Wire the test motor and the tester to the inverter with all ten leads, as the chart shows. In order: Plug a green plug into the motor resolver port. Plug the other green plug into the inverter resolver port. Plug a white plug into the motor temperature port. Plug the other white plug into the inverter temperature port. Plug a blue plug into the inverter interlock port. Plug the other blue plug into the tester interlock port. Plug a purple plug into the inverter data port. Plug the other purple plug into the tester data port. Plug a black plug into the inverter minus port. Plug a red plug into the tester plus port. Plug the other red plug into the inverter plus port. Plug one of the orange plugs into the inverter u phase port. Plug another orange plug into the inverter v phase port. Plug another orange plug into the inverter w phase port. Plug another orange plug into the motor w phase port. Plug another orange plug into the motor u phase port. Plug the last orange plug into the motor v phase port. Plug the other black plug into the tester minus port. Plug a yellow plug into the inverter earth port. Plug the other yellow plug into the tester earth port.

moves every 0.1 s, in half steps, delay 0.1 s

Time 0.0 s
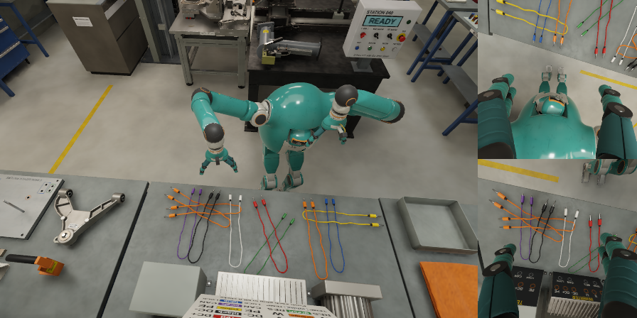C553 R477708388501600500599499514126t500425646i512574647m488574647e458667458 L590682405500600500401500485126t500575645i512426647m488426647e652659424

hold
R500490502e508478508 L499490502
R499470504498500499500e522438523 L499470506498500499500e498470517
R499454506496500499500e537404532 L500454510496500499500e496454528
R501456506e546396528 L499458506e494456528
R501476498e550414510 L501478496502500501500e495474520
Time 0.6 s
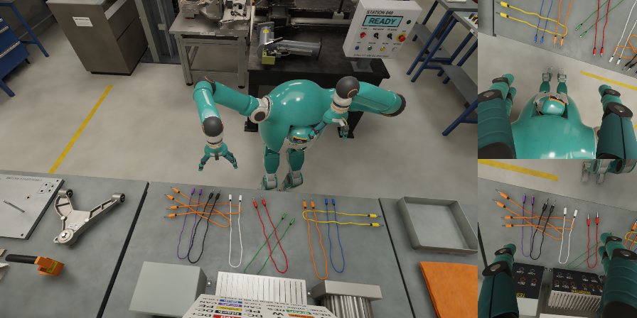C553 R477700389501600498599499514126t500425646i512574647m488574647e462656462 L589674406500600497401500485126t500575645i512426647m488426647e651653427

R502502489504500501500e542446494 L501502485504500501500
R500514490e522480488 L501512485
hold
L500498502500500500500
hold
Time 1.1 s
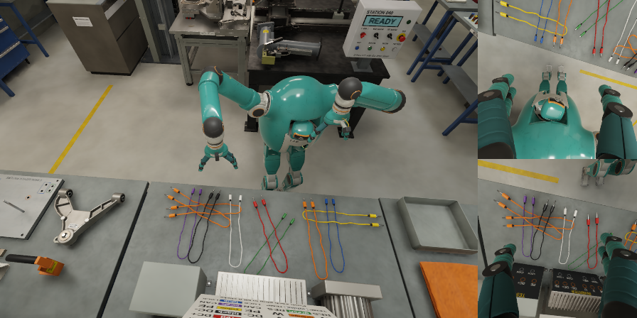C553 R477700387501600500599499514126t500425646i512574647m488574647e471643462 L590674404500600500401500485126t500575645i512426647m488426647e651650430

L500498502
B502498498
B506493495
B511487492
B516481489
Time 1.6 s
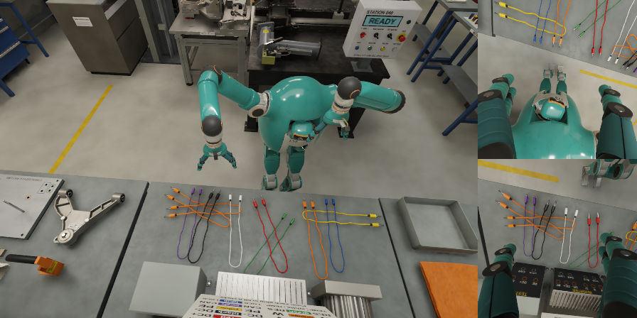C553 R475699387501600499599499513126t500425646i512574647m488574647e469643462 L588674403500600499401500486126t500575645i512426647m488426647e649650428

B521476485
B524473482
B526470481
B528466479
B530464478
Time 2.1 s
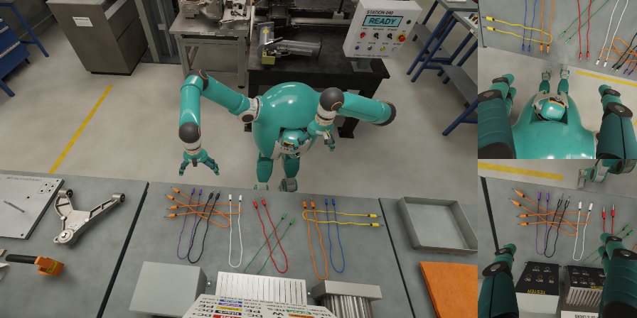C553 R455700380501600499600499507126t500425646i512574647m488574647e456643455 L569674388500600500400500492126t500575645i512426647m488426647e633650411

B531463477
B532463477
B531464477
B529466478
B527468479
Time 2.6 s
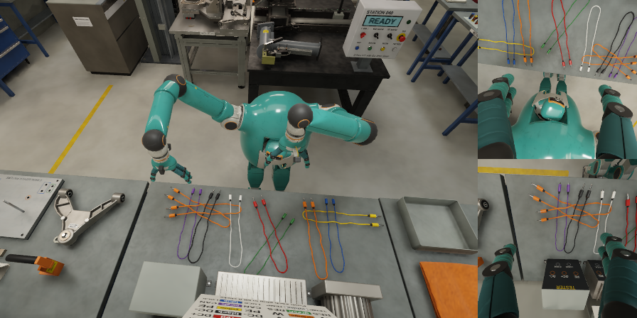C553 R427700372501600499600499498126t500425646i512574647m488574647e435643447 L541674370500600500400500501126t500575645i512426647m488426647e608650388

B524472482
B521476484
B517480487
B513485490
B509490494
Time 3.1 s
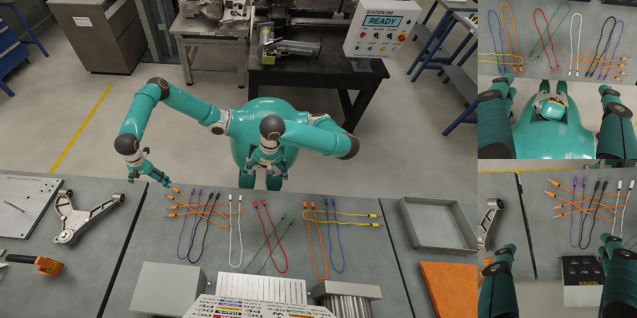C553 R408700368501600499600499492126t500425646i512574647m488574647e419643443 L521674360500600500400500507126t500575645i512426647m488426647e588650372

hold
hold
hold
hold
hold
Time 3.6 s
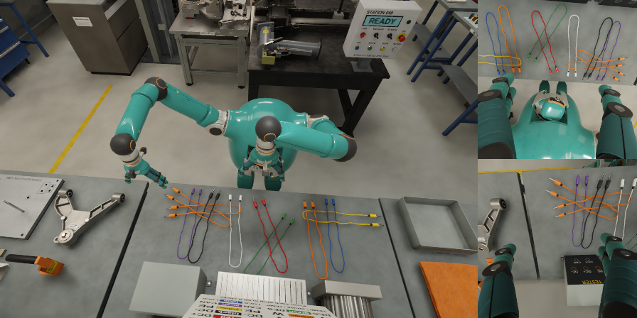C553 R406700368501600499600499491126t500425646i512574647m488574647e416643442 L520674359500600500400500508126t500575645i512426647m488426647e584650370

hold
hold
hold
E501501
E516516
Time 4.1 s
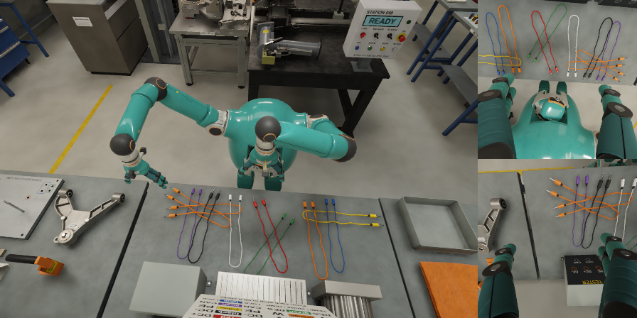C553 R406700368501600499600499491126t500425646i512574647m488574647e416643442 L519674359500600500400500508126t500575645i512426647m488426647e584650370

E542543
E569570
E580581
E569570
hold
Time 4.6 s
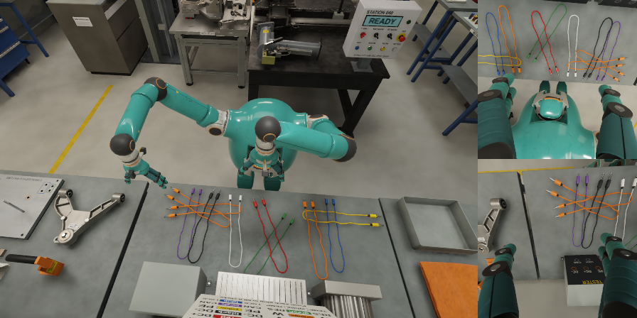C553 R405700368501600499600499491126t500425646i512574647m488574647e416643442 L519674359500600500400500508126t500575645i512426647m488426647e584650370

hold
hold
hold
hold
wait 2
R498508502500488500500e484516503 L508518499t500493500i500507500m500507500e516500499
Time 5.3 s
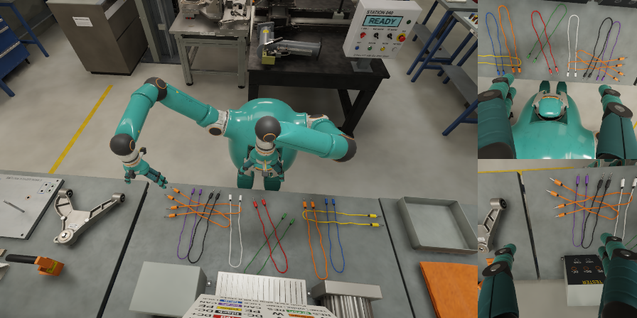C553 R405700368501600499600499491126t500425646i512574647m488574647e416643442 L519674359500600500400500508126t500575645i512426647m488426647e584650370

R497516506500472500500e468530507 L516538499500502500500t500488500i500512500m500512500e536500499
R495518508502448500500e466536507 L530566495500508500500t500489500i500511500m500511500e556502499
R495516506500428500500 L540588495500516500500t500491500i500511500m500511500e572506500
R497522508502412500500 L552610494502520500500t500493500i500511500m500511500e575528490
R497520508500402500500e479526508 L556618495502524500500t500494500i500511500m500511500
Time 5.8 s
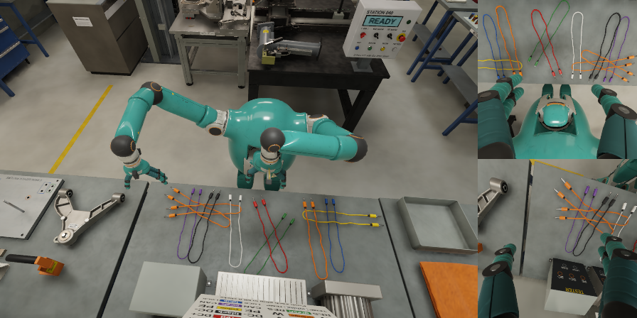C553 R404703369501600500596499527126t500425646i512574647m488574647e409650444 L525688358500600499401500514105t500562646i512440647m488440647e595650369

R495524508502396500500e478528506 L556624493502526500500t500494500i500511500m500511500
R495522508502396500500 L556622493502526500500t500494500i500511500m500511500
R493522509500398500500 L556624493502524500500t500493500i500511500m500511500
R495524508500398500500 L556626495502524500500t500492500i500511500m500511500
R495522508500396500500 L556622495500526500500t500491500i500512500m500512500
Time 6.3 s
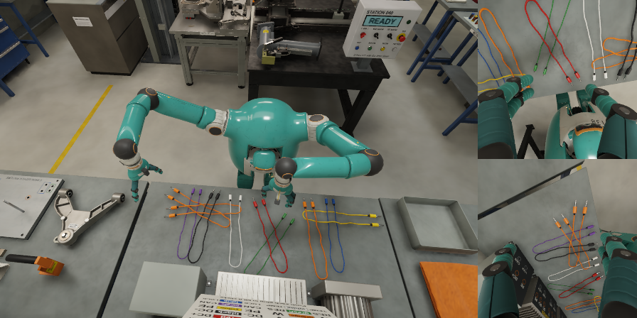C553 R403709372501600500534500594126t500425646i512574647m488574647e403659446 L540721357501600501407500537078t500552646i512457647m488457647e613667365

R495522508502396500500 L556622495500526500500t500491500i500512500m500512500
R495522508502398500500e478548502 L558622499502526500500t500491500i500512500m500512500
R495522510500398500500e476556502 L560618503502524500500t500491500i500513500m500513500
R495522508500396500500e478554504 L559608507500518500500t500489500i500511500m500511500
R495520508500398500500e486540503 L553588512498510500500t500488500i500506500m500506500
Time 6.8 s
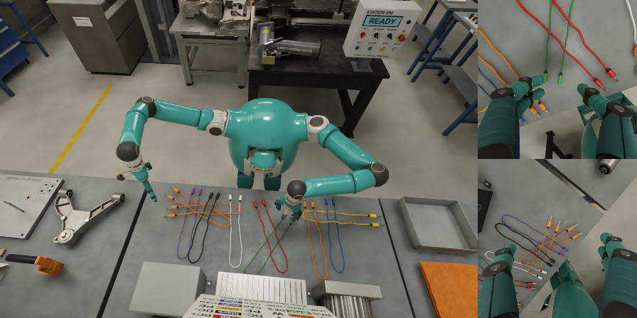C553 R402716374500600500442500581126t500425646i512574647m488574647e396672447 L556755356501600502418500558047t500539646i512474647m488474647e628686366

R495522510502408500500e488540501 L541564513500504500500t500487499i500504499m500504499
R495520508502420498500e488540501 L525536508t500493499
R497518506500442498500e492532501 L512518505t500492498i500508498m500508498
R497516506500466500500e497516506 Lt500497500i500501500m500501500
R498512504502484500500 Lt500496501i500499501m500499501
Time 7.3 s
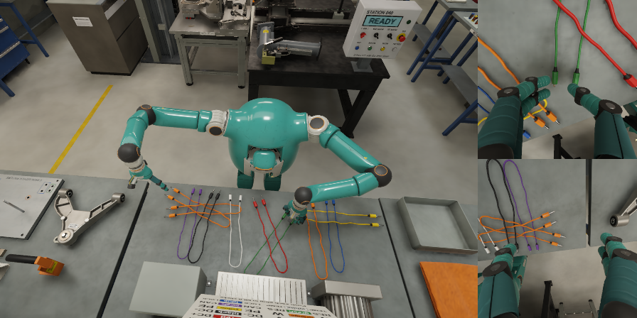C553 R400721376500600499401501516126t500425646i512574647m488574647e393683448 L565770358501600501421500562024t500524645i512483646m488483646e636692370

L500498498t500493498i500503499m500503499
Lt500498500i500498500m500498500
hold
Li500497501m500497501
hold
hold
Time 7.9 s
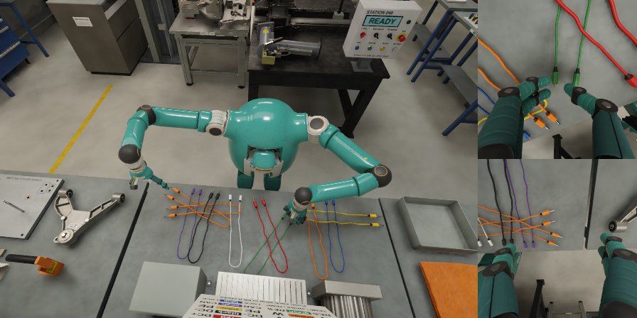C553 R400722377500600500400500509126t500425646i512574647m488574647e393683448 L565770358501600502421500562020t500519645i512482646m488482646e636693370

L504518502
L506538503
L506552501
L506554501498502500500
L504544502
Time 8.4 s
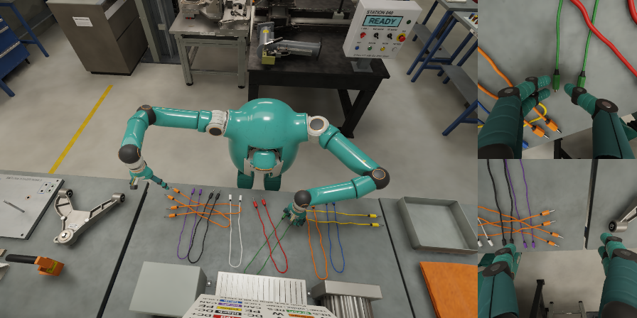C553 R400722377500600500400500509126t500425646i512574647m488574647e393683448 L567779359501600502421500562020t500519645i512482647m488482647e636697370

L502530500
L500516500
hold
hold
L500506500t500497500i500503500m500504500
L500508500t500496500i500504500m500505500
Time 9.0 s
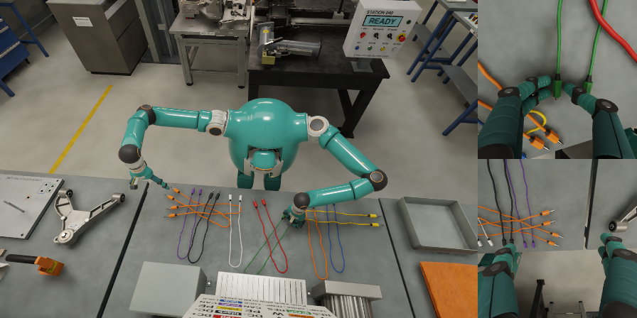C553 R400722377501600500400500509126t500425646i512574647m488574647e393683448 L567783359501600500422501562020t500519645i512482646m488482647e636701370

hold
L500510502t500496500i500504500m500505500
Lt500496500i500504500m500505500
L502508500
L502506500t500501500i500501500m500499500
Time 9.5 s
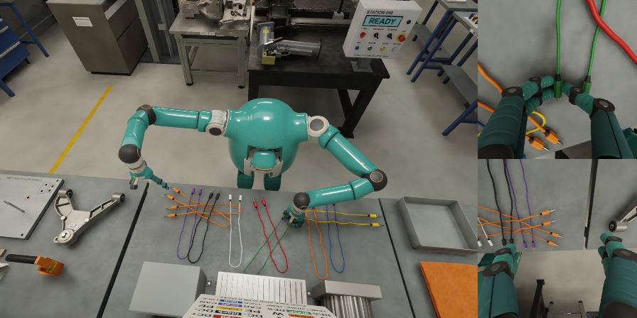C553 R400722377501600500400500509126t500425646i512574647m488574647e393683448 L567783359501600500422500563011t500515645i512487646m488488647e636701370

L502504500t500495498i500503499m500503499
L502500500t500489496i500507497m500507497
L502494500t500485494i500510496m500511496
L504478504
L506462505i500510496m500512495
L509450507
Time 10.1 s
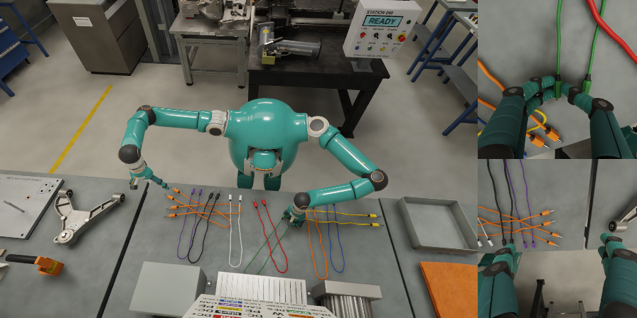C553 R400722377500600500400500509126t500425646i512574647m488574647e393683448 L567782359501600501422500562008t500513645i512488646m488489646e636700370

L513444507
L516436505i500510496
L522432502502496500500
L528420500502476500500
L534410497500454500500e531442539
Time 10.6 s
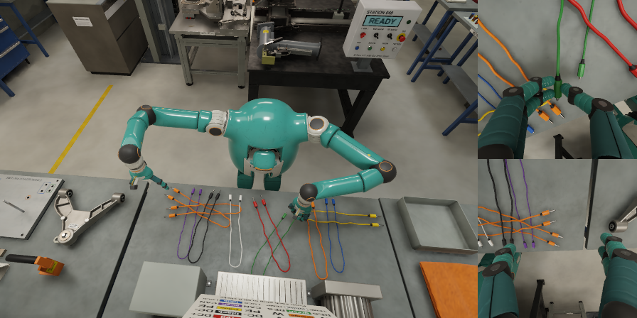C553 R400722377501600500400501509126t500425646i512574647m488574647e393683448 L571765361501600501421500561008t500513645i512488646m488489646e642690374

Re498504500 L538406497500434500500e532440543
L538408497502418500500e530448546
L540414495502412500500e526458544
L539408491500412498500
L540412493502412498500
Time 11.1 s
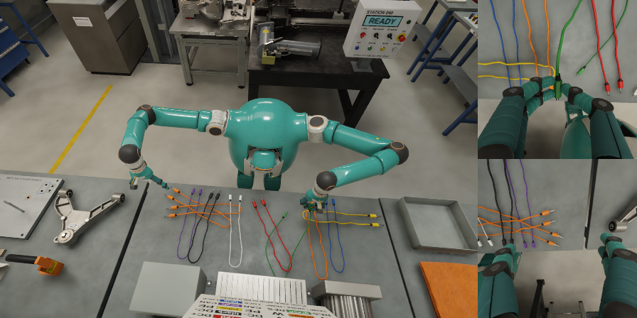C553 R400722377500600500400500509126t500425646i512574647m488574647e393683448 L581740360500600501400500502008t500513645i512488646m488489646e650676386

L540410493502412500500
L542412492500412500500
L542412492500412498500
L539414491502418498500
L535420491502428498500
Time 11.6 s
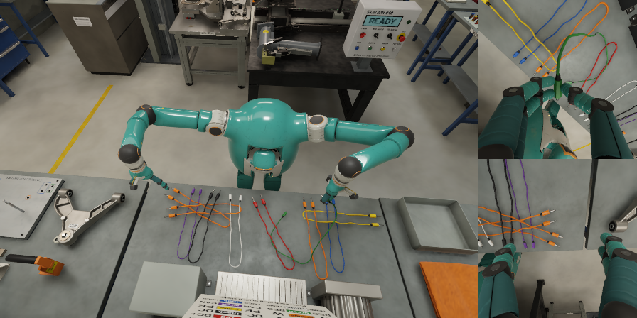C553 R400722377501600500400500509126t500425646i512574647m488574647e393683448 L592716358499600500431499428008t500513645i512488646m488489646e655668397

L528438494500452498500e499480516
L518458496500478500500
L510480499
hold
hold
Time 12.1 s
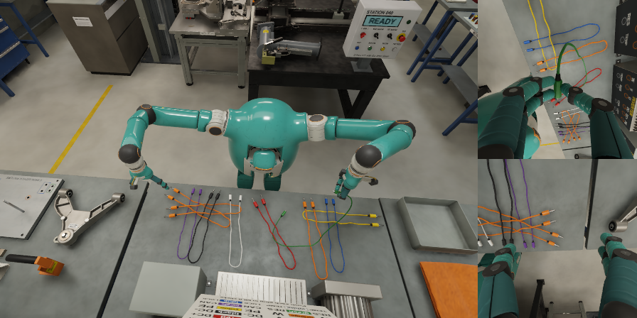C553 R400722377500600500400500509126t500425646i512574647m488574647e393682448 L599701357498600501463500407008t500513645i512488646m488489646e656664401

hold
hold
hold
hold
hold
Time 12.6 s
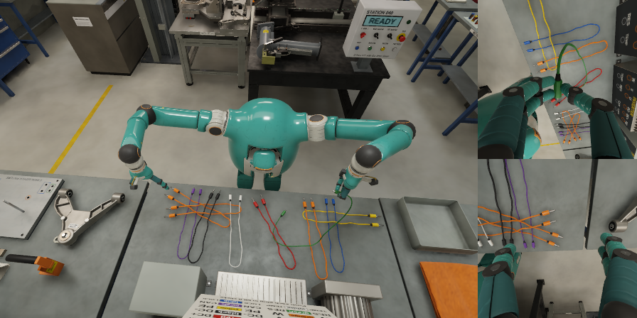C553 R400722377500600500400500509126t500425646i512574647m488574647e393682448 L599701357498600501463500407008t500513645i512488646m488489646e656664401

hold
hold
L503512492500496500500
L508530479500490500500
L515552467500468500500
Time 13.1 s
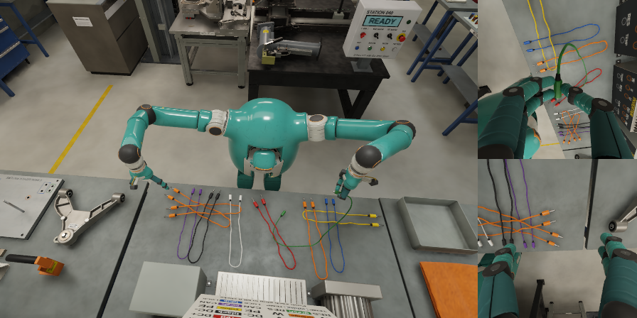C553 R400722377501600500400500509126t500425646i512574647m488574647e393682448 L599702356498600501464500407008t500513645i512488646m488489646e656664401

L520572454500442500500
L523588444500420502500
L525598438498408502500
L527600437498402502500
L527600435498400502500e494520478
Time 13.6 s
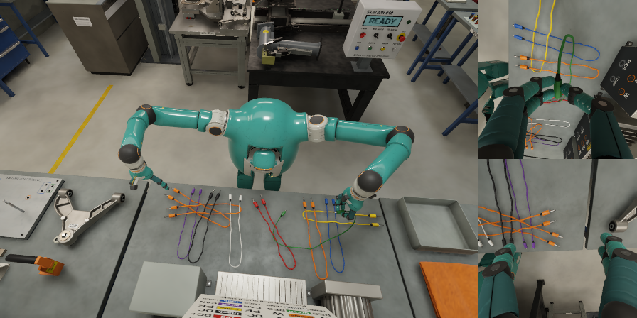C553 R400722377500600500400500509126t500425646i512574647m488574647e393682448 L605723343497600500520500402008t500513645i512488646m488489646e656670398

L526600433498400502500
L524598430496402500500
L520598426496402500500
L513594423496406500500
L507590413496432500500
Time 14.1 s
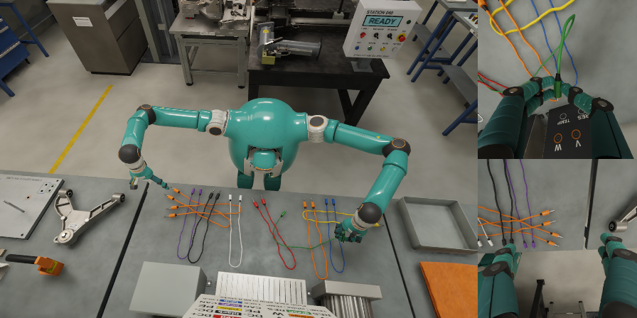C553 R400722377500600500400500509126t500425646i512574647m488574647e393682448 L611750324498600496590500457008t500513645i512488646m488489646e653678388

L498580406498464500500
L494562408498486500500
L491542416
L491520437
L492506458
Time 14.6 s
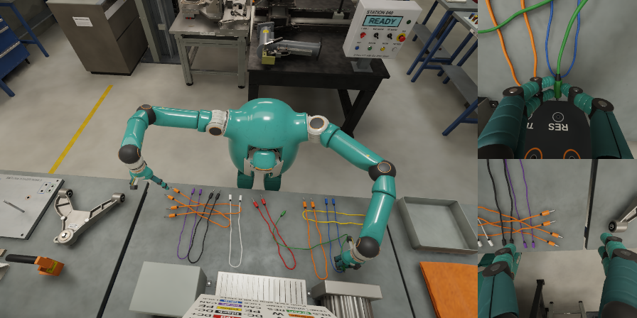C553 R400722376500600500400500509126t500425646i512574647m488574647e393682448 L612769301499600495600500491008t500513645i512488646m488489646e638692371

L496498478
L499498492
hold
hold
hold
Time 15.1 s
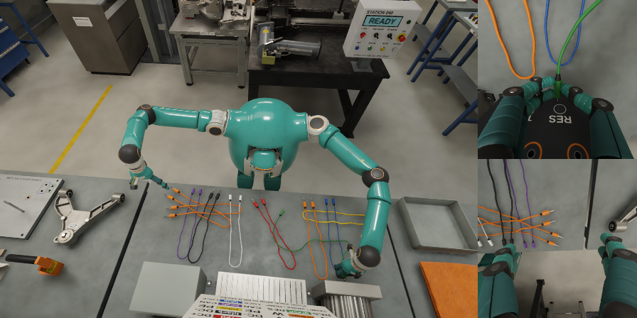C553 R400722377500600500400500509126t500425646i512574647m488574647e393682448 L611770295499600494600500490008t500513645i512488646m488489646e633694368

hold
hold
hold
hold
hold
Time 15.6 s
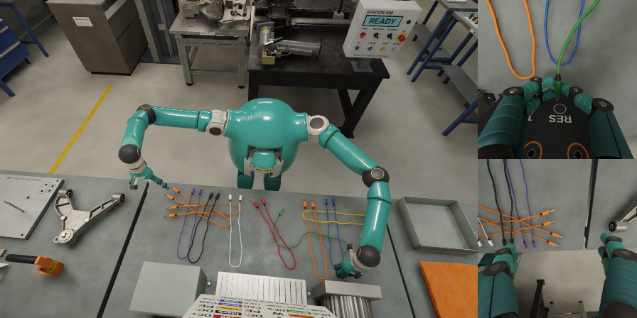C553 R400722377500600500400500509126t500425646i512574647m488574647e393682448 L611770295499600494599500490008t500513645i512488646m488489646e633694368

L501504488
L504508478500502500500
L504508476
L504506478498502500500
L503504486
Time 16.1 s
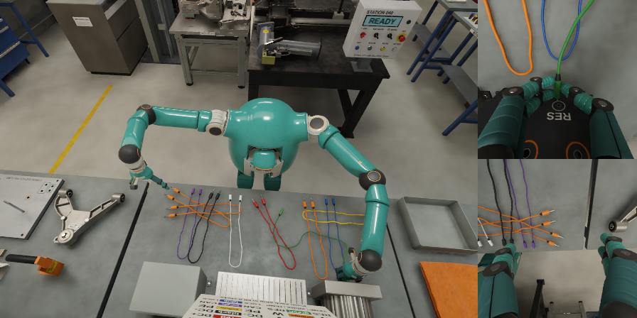C553 R400722377500600500400500509126t500425646i512574647m488574647e393682448 L612771292499600494599500489008t500513645i512488646m488489646e629696366

L501502492
L499500494
L499500492
L499500490
L499500488
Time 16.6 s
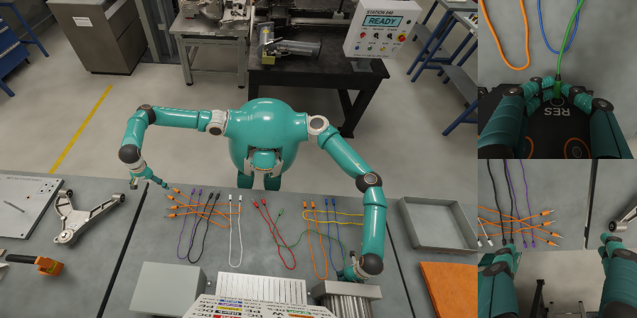C553 R400722377500600500400500509126t500425646i512574647m488574647e393682448 L612772289499600493599500488008t500513645i512488646m488489646e626698364

L497500488
L497500488
L499498488
hold
hold
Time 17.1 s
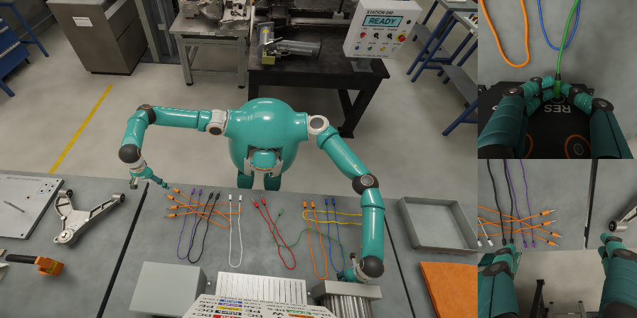C553 R400722377500600500400500509126t500425646i512574647m488574647e393682448 L612772287499600494599500489007t500513645i512488646m488489646e623699363

hold
hold
L500500496t500493497i500505498m500505498
L500500498500500500500t500501500i500501500m500501500
L500500498t500502500i500498500m500499500
L500500500t500502500i500497500m500497500
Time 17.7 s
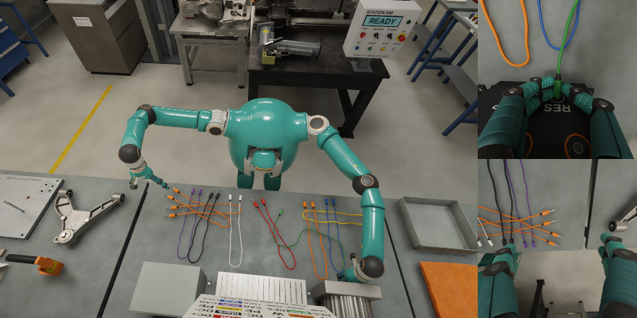C553 R400722377500600500400500509126t500425646i512574647m488574647e393682448 L612772287499600494599500489010t500515645i512488646m488488646e623699363

L502500504494498501500t500502500i500497500m500497500
L503500510490496501500
L503500510494496501500
Lt500501500i500498500m500497500
hold
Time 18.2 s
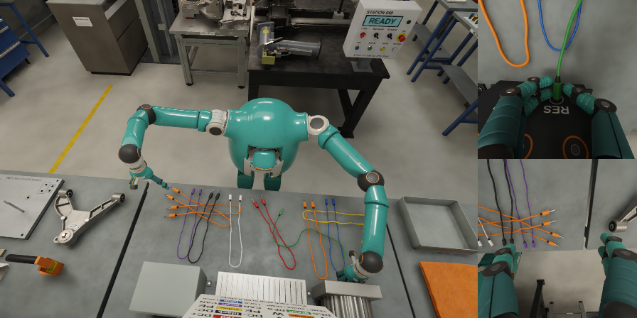C553 R400722377500600500400500509126t500425646i512574647m488574647e393682448 L612771289499599489600500491015t500517645i512485646m488485646e629697365

Lt500501500
Lt500497500i500503500m500504500
L500502500t500496500
L500504500t500496500
L500504500t500496500i500504500m500504500
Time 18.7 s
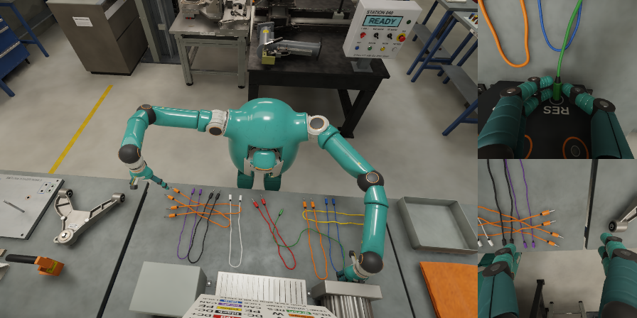C553 R400722377500600500400500509126t500425646i512574647m488574647e393682448 L612772288499599490600500491012t500515645i512486646m488486646e628697365

Lt500501500m500499500
Li500504500
Lt500489495i500507497m500509496
L500500500t500477489i500514494m500518493
L500498498t500477489i500514493m500517493
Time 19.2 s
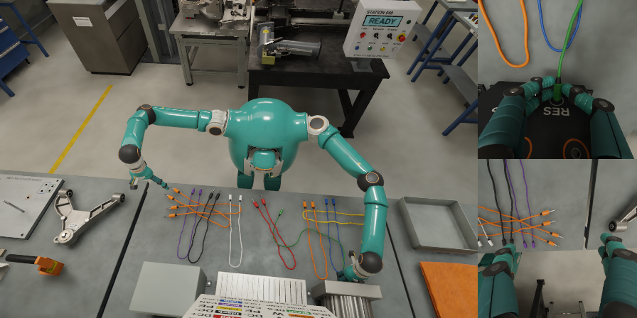C553 R400722377500600500400500509126t500425646i512574647m488574647e393682448 L612772289499599490600500491008t500514645i512489646m488488646e628697365

L499496492i500514493
L499498486i500515493m500517493
L498498482498500500500t500477487i500518491m500519491
L498498480t500475485i500520490m500522489
L499498484t500472484i500522489m500524488
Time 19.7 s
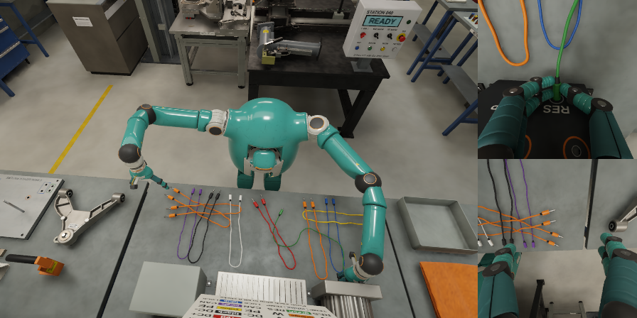C553 R400722377500600500400500509126t500425646i512574647m488574647e393682448 L612772287499600490600500491006t500512644i512488646m488488646e626698364

hold
Lt500473484
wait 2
L499500492498500500500t500486493i500512495m500513495
L500500498500500500500t500499500i500501500m500501500
Lt500501500i500499500m500499500
